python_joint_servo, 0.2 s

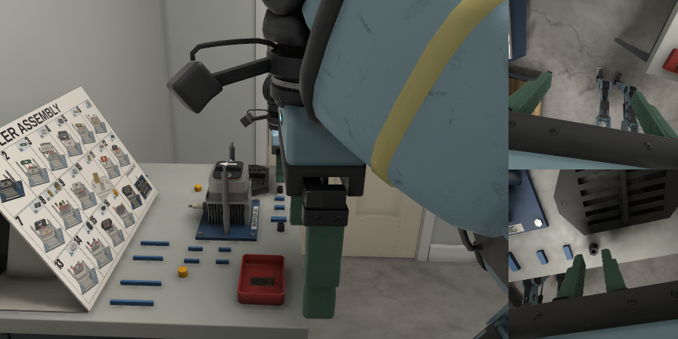R joints 107 80 -87 122 86 -86 43, 396 -390 48, 1 0 -100, -2 -100 0, 24. L joints 130 57 -71 113 -69 115 -118, 411 287 282, 0 0 -100, 0 -100 0, 110. Torso joints 417. Base. Camera 452 575 471, 1 -92 -39, -100 -1 0
right.servo_j([1.864, 1.393, -1.511, 2.129, 1.499, -1.500, 0.755])
right.gripper.move(0.024)
left.servo_j([2.270, 0.993, -1.238, 1.967, -1.204, 2.005, -2.062])
left.gripper.move(0.110)
torso.move(0.417)
base.move(0.000, 0.000, 0.000)

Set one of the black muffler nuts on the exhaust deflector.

right.servo_j([1.854, 1.393, -1.516, 2.126, 1.489, -1.489, 0.755])
base.move(0.000, 0.000, -0.001)
